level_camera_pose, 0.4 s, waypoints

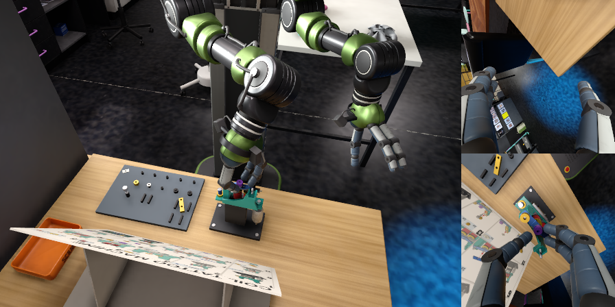R 28 511 406, 4 100 3, 76 -5 65, 18, tips 0 -18 146, 12 17 147, -12 17 147. L 343 525 480, 20 72 -66, -21 69 69, 126, tips 0 75 145, 12 -74 147, -12 -74 147. Base. Camera 1533, 1 72 69, 100 -1 0
R507628352504600503576495565018t500500500i500500500m500500500 L586631370520572434479569569126t500500500i500500500m500500500 B500500500

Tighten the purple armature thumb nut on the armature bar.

R508628353501600505513495599016t500502500m500499500 L586631370521572434479569569126
